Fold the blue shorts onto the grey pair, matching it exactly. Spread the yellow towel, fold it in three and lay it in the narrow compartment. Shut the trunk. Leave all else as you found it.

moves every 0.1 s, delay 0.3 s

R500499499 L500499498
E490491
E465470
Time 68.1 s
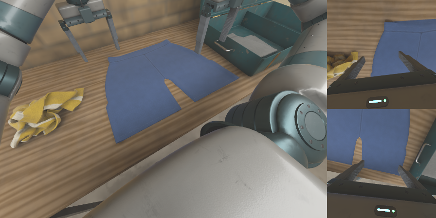C558 R549573364500600500580500560128e623544345 L440584366500600500580500560128e409550294 E464557

E435444
E413425
L500499499 E411424
E432442
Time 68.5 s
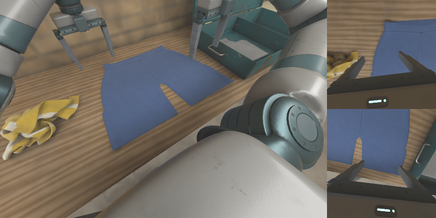C554 R540574366500600500576500565128e614545353 L430585360500600500576500565128e405551287 E460553

hold
hold
hold
hold
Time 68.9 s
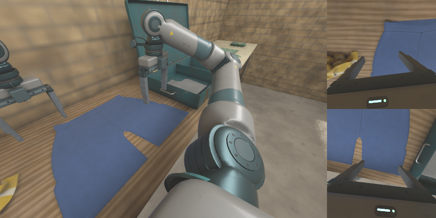C537 R492581368500600500550500587128e566552381 L390591326500600500550500587128e391557248 E440537

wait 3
E508501
E529505
E560511
E594517
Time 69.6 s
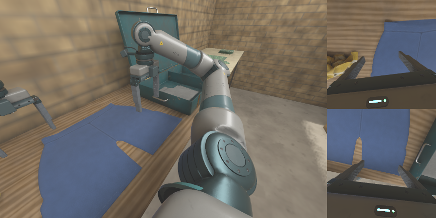C536 R487582368500600500547500588128e561552383 L387592322500600500547500589128e391558244 E438535

E623522
E643526
E653528
E651528
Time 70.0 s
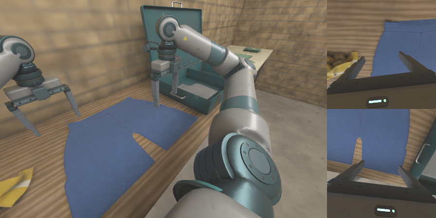C538 R524581367500600500568500573128e599551363 L415591349500600500568500574128e399557273 E453538

E639525
E615521
E583515
hold
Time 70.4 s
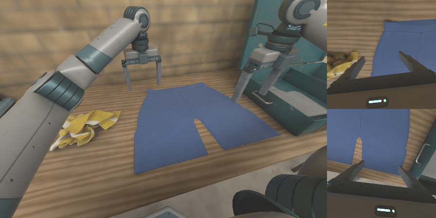C544 R595578337500600500596500527128e656549293 L493589378500600500596500527128e439555322 E485543

hold
hold
hold
hold
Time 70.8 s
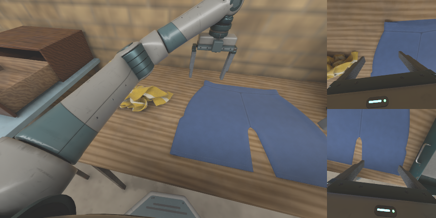C548 R632577290500600500599500485128e670547225 L557587370500600500599500485128e484553341 E509548

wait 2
E497499
E482497
E454492
E420486
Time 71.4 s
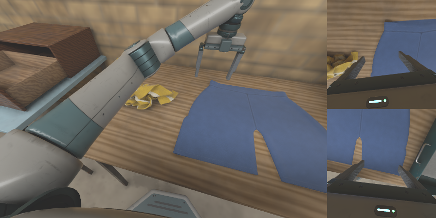C549 R633577288500600500599500483128e670547223 L559587369500600500599500483128e485553341 E510548

E388481
E364477
E348474
E343473
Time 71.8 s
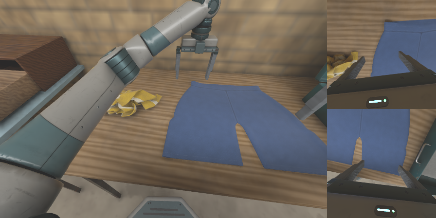C547 R618577313500600500600500504128e668548257 L529588377500600500600500504128e463554335 E498546

E348474
E365477
E391481
E425487
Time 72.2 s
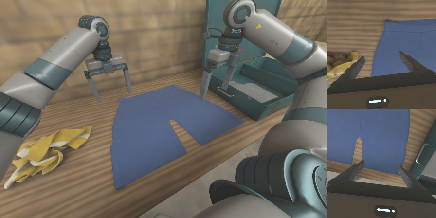C540 R546580363500600500579500562128e619550347 L436590362500600500578500562128e407556289 E462540

hold
hold
hold
hold
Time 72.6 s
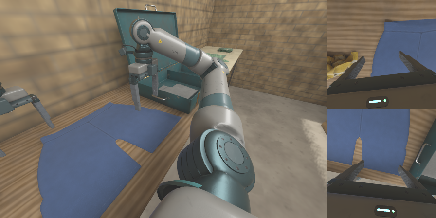C536 R480582366500600500542500591128e553552385 L382592316500600500542500591128e390558238 E435535

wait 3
R501498498 L501498498
R501495498e499496500 L501495498e501496502
R500490498e499492500 L501490498e501491502
R500484499e499486500 L500485499e501485502
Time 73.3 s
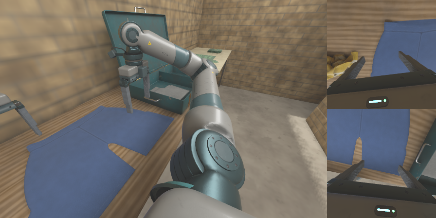C536 R477582366500600500540500592128e550552386 L381592314500600500540500592128e390558236 E434535

R500479499e499481500 L500480499e501480502
R501474499e499476500 L500474499e502475502
R501470498e498474500 L501469499e502472503
R501468498e497473501 L501468498e502471503
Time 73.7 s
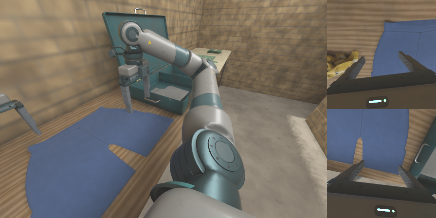C536 R477581366500600500540500592128e549553386 L381592314500600500540500592128e390558236 E434535

R500468498e498472501 L501468498e502471503
R500469499e499471500 L501469498e502471502
R501473499e500474500 L501474499e502474502
R501474499e499476500 L501474499e502475502
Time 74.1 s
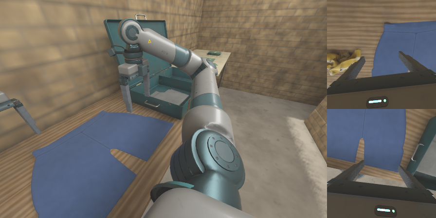C536 R477580366500600500540500592128e549553386 L381590314500600500540500592128e390558236 E434535

R501475498e499477500 L501475499e501476502
R500475498e500475500 L501475499e501475502
R500473498e499474500 L501474498e501474501
R501475498e500476500 L500475498e501475501
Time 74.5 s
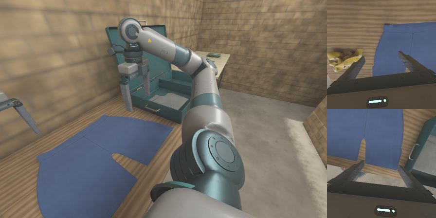C536 R477580366500600500540500592128e549552386 L381590314500600500540500592128e390558236 E434535

R501473499e499476500 L500473498e501474502
R501474499e500475500 L500473498e502474502
R500475499e499476500 L501475499e502476502
R500475498e499477500 L501476499e502477502
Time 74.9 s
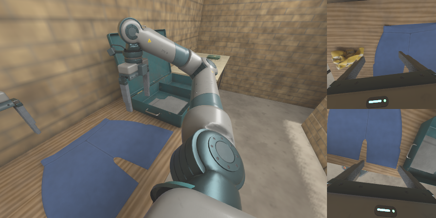C536 R477580366500600500540500592128e549552386 L381590314500600500540500592128e390558236 E434535

R500477498e499479500 L501477499e501479502
R501475498e499477500 L501475498e501476502
R501475498e500476500 L501475498e501476502
R501473498e500475500 L501473498e501474502
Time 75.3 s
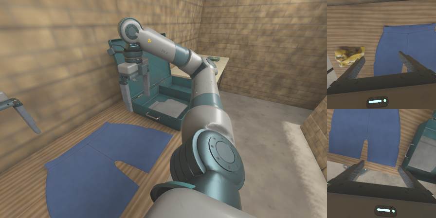C536 R477579366500600500540500592128e549551386 L381590314500600500540500592128e390556236 E434535

R501473499e499474500 L501473498e502474502
R501474499e500475500 L501474498e501474502
R501472499e499474500 L501473498e502473502
R500475498e499476500 L500476498e501476502
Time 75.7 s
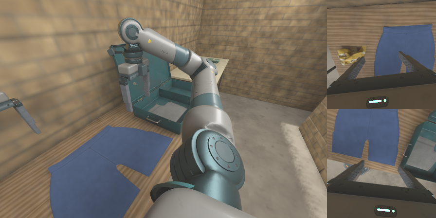C536 R477580366500600500540500592128e549553386 L381590313500600500540500592128e390558236 E434535

R500475498e499476500 L500476499e502476502
R500477498e499477500 L500476499e502477502
R501476498e499477500 L501475499e502476502
R501475498e499477500 L501475498e501476503
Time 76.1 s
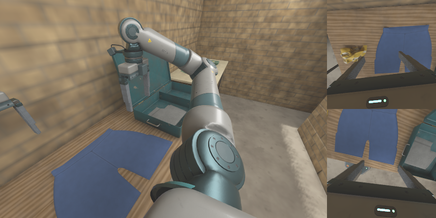C536 R477580366500600500540500592128e549552386 L381590313500600500540500592128e390558236 E434535

R501476498e500476500 L501476498e501476502
R501479498e502477500 L501480498e500478501
R500484499e500482500 L501485498
Re501490500
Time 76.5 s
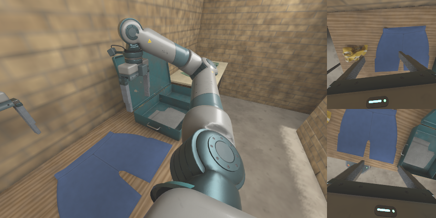C536 R477580366500600500540500592128e549552386 L381591313500600500540500592128e390557236 E434535

hold
hold
hold
hold
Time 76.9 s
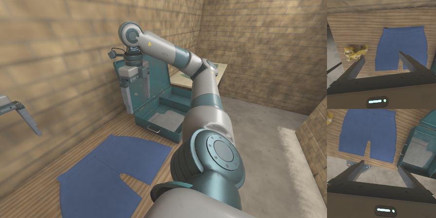C536 R477582366500600500540500592128e550553386 L381593313500600500540500592128e389559236 E434535

hold
L501498498 B500500496
R501498498 B500500485
B500500471
B500500458
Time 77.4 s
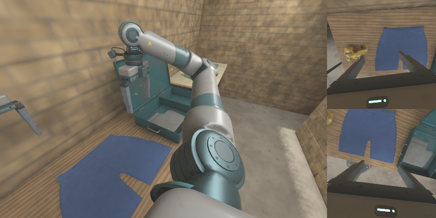C536 R477582366500600500540500592128e550552386 L381592313500600500540500592128e390558235 E434535

B500500447
B500500437
B500500430
B500500425
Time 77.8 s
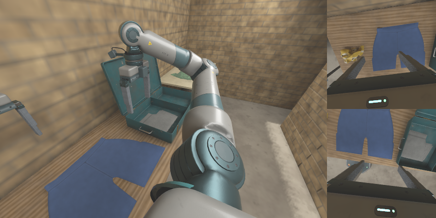C536 R477582366500600500540500592128e550552386 L381592314500600500540500592128e390558236 E434535

B500500422
B500500422
B500500426
B500500432
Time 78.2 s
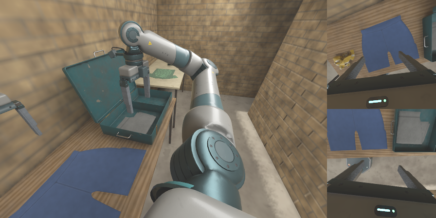C536 R477582366500600500540500592128e545552387 L381592313500600500540500592128e389558232 E434535

B500500440
B500500450
B500500462
B500500476
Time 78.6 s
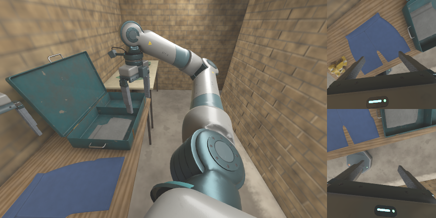C536 R477582366500600499540501592128e546552386 L381592313500600500540500592128e389558232 E434535

B500500490
hold
hold
hold
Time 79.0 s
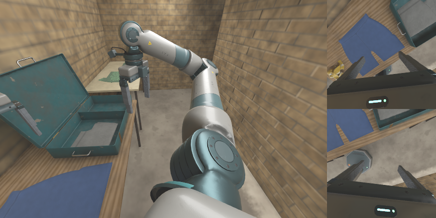C536 R477582365500600499540501592128e549552386 L380592313500600499540500592128e389558235 E434535

hold
hold
L501499498 E507502
E528508
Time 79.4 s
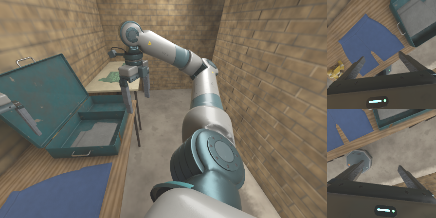C536 R477582366500600500540500592128e550552386 L381592313500600500540500592128e390558236 E434535

E560517
E595526
E623534
E641539
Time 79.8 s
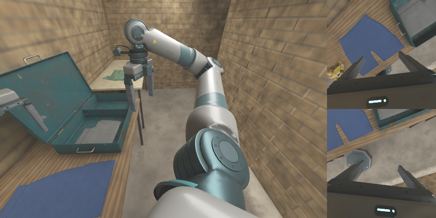C537 R485581367500600500545500589128e559552383 L386592320500600500545500589128e390558242 E437536

E645541
E635538
E613532
E579522
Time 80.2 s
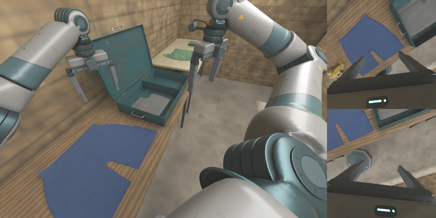C545 R555578359500600500583500556128e628549338 L446589367500600500583500556128e412555296 E466544

hold
hold
hold
hold
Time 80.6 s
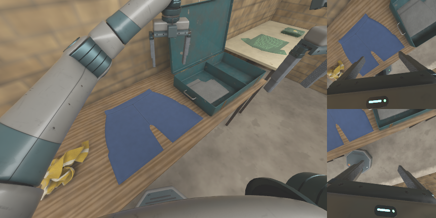C552 R609575324500600500599500513128e664546272 L514586379500600500599500513128e452552331 E493551

hold
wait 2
R488503503500499500500 L492502499500499500500e495497501
R476508507500499500497 L485504500500498500497e484496501
R466513511500498500500 L479507501e478494502
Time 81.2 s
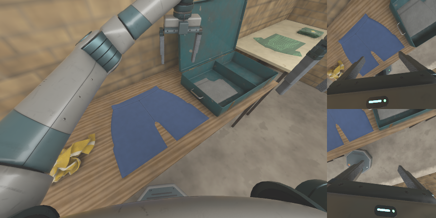C553 R613575320500600500600500509128e666546266 L520585379500600500600500509128e456552333 E495552

R461515513500498500497 L475509501500497500497e475493502
R459516512500497500500 L474511501500497500500e473494501
R458516512 L473511501500496500500e471494500
R456518511501497500500 L472512501500497499500e470495500
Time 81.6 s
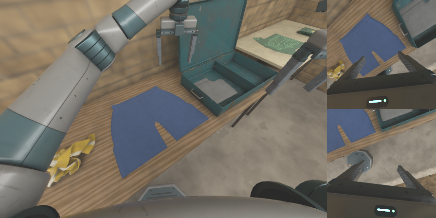C553 R605578322500600499599500510124e664544270 L516587379500600500599500511122e451551334 E495552

R454519511501497500496 L470513501500496499495e468493499
R452520511501497500500 L468515501500496500500e467491497
R450520511500497501500 L466516501500496500497e468495497
R449522509500497501500 L465517502500496500500e470503497
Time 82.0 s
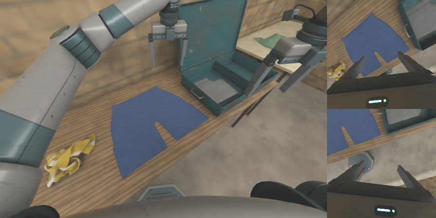C553 R592584327500600500599500513120e660542281 L507591380500600500599500515117e441548334 E495552

R448523508500496501496 L464518502499495499497e469509496
R446524506501496501500 L464520502499495500500
R446525504501496500500 L463521501500495500496
R445526502501496500500 L463522501500495500500
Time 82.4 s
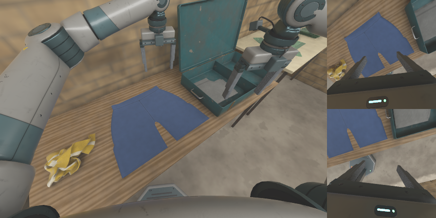C553 R575592331500600499599500517116e652540295 L496597381500600500598500520111e430547332 E495552

R446527500500496500496e460507543 L462523501500495500497
R446527497500496501500e458508540 L461524502500495500500
R447528494500496501496e458507537 L461525501500495500496
R448529490500496501500e455512536 L462527501500494500500
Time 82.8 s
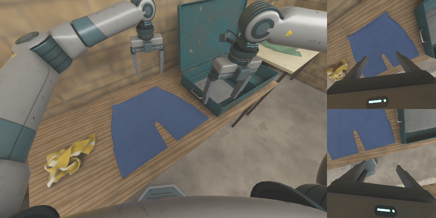C553 R558600332501600500598499521112e640540310 L484605382500600500597500526104e419551331 E495552

R448529487501496501496e455514534 L462527501500494500497
R448530484501495501500e450518533 L462528501500494500500
R448531483501494501496e447519531 L462528501500495500496
R446531481500494501500e444518529 L463528501500495500500
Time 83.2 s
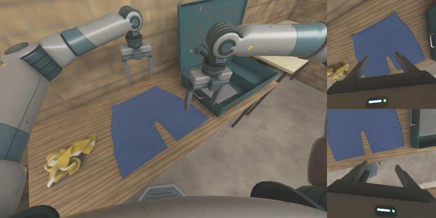C553 R540610331501600500597499526104e626543323 L472614383500600500595500532097e409557328 E495552

R445531479500494501496e441520527 L464529501500494500496
R445531477500494500500 L464530500500494500500
R445531476500494500496 L465530500501494500497
R446532475500494501500 L467531500501495500500
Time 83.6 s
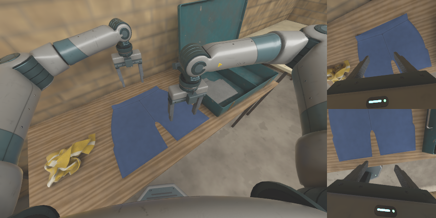C553 R521622324501600500595499533096e604549336 L458624383500600500592500538089e398563323 E495552

R447532474500494501497 L468531500501496500496
R448532473500494501500 L470530500501496500500
R450532472500494501496 L470531500500496500497
R452532471500494501500 L472531500500496499500
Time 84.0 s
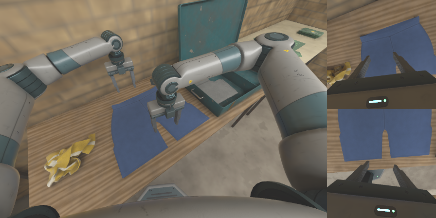C553 R503633317501600500592499539089e582558343 L447635384500600500590500544082e392569319 E495552

R455531471500495501497 L472532500500496499497e490513491
R458531471501495501500 L475531500501496500500e491513491
R460530470501495501496 L475530499501496500497
R464530470501495501500 L477530499501497500500
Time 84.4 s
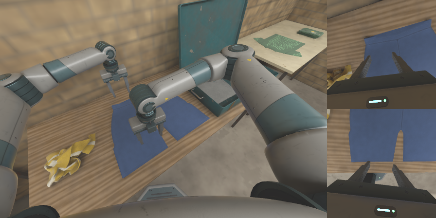C553 R488643309501600500589499545082e566565344 L438645384501600500588499548076e388574316 E495552

R466530471500495500496 L479529499501497500500
R469529473500496500500 L480528499501497500500
R470529474500496500497 L481527500501497500496
R472528475501497500500 L483526499500497500500
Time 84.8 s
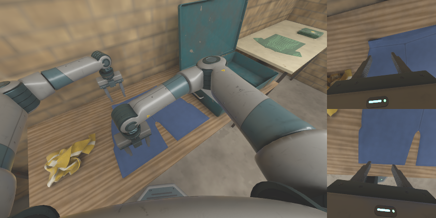C553 R473655298501600500586499550074e544576341 L429657384502600501586498552073e384579311 E495552

R474527476501497500497 L484524499500497500500
R475526477501497500500 L486523499500497500500
R477525479501497500500 L486521499501497500496
R478524480501497500500 L488519499
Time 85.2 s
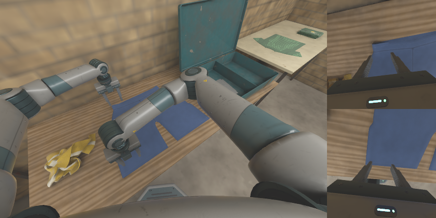C553 R464664291502600501585498553068e534582337 L423665384502600501584498554069e383583310 E495552

R480522482500497500500 L489517499501498500500
R486514487 L493511499
R494507493500499500503
L500501499
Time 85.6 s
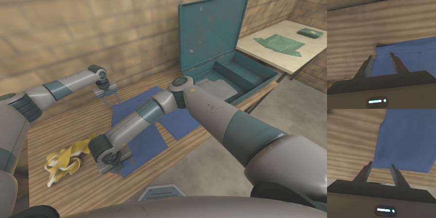C553 R456672284503600502583497556068e524588331 L419673385502600501582498557065e382587308 E495552

R501500499500500500494
R501499499
hold
hold
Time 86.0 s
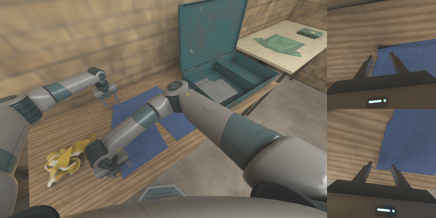C553 R454675281503600501582497557070e520591328 L417675385502600502582497558065e382588307 E495552

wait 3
R502498499 L502497499
hold
L502497498
R502499499
hold
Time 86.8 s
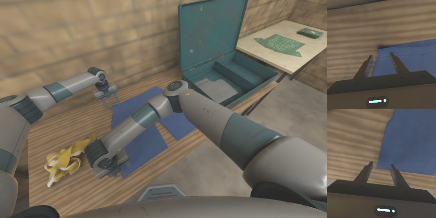C553 R454675281503600501582497557065e520591328 L417675385502600502582497558065e382588307 E495552

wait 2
R501501499 L501500499
R501505499 L502505499
R501510499 L502510500
R501513499 L501514500
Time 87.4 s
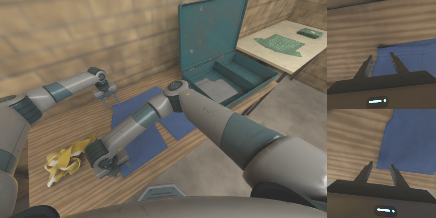C553 R454675281503600501582497557065e520591328 L417675384502600502582497558065e382588307 E495552

R501514499 L501515500
R501513499 L501515499
R500512499 L501513499
R501508500 L501509499
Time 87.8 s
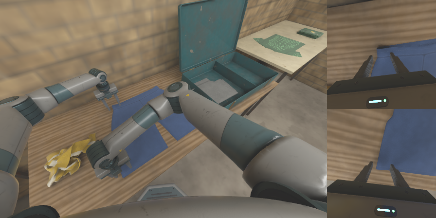C553 R454678281503600501582497557065e520592328 L417678385502600502582497558065e383590307 E495552

R501505500 L501505499
R501503499 L501504498
R501503499
L501503498
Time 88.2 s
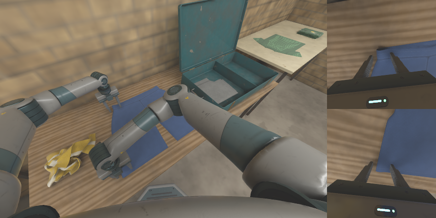C553 R454682281503600501582497557065e520595327 L418682385502600502582497558065e385592307 E495552

L501502498
R501502500
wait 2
R501502500500500501494 L501502499499500501494
R502501501 L502501500
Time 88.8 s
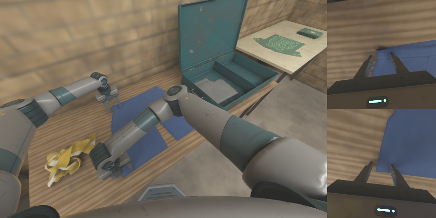C553 R454683282503600501582497558065e520595327 L417683385503600502582496558065e384593307 E495552

R504501501500500500492 L503501500499500501487
R504501502 L503501500
R504501501500500500490 L503502500499500501490
R505501502500500500490 L504501501
R505501502500500501496 L504501501499500501496
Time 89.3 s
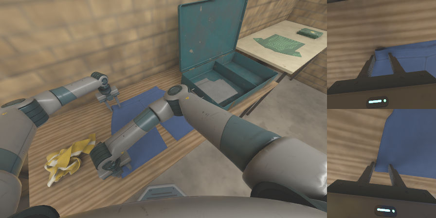C553 R454683282503600501582497558052e520595327 L418683385503600502582497558051e385593308 E495552

R505501502 L504502501
R505502502500501501492 L504501501500500500493
R505501502 L505501501
R505502502500500500494 L504501501500500500494
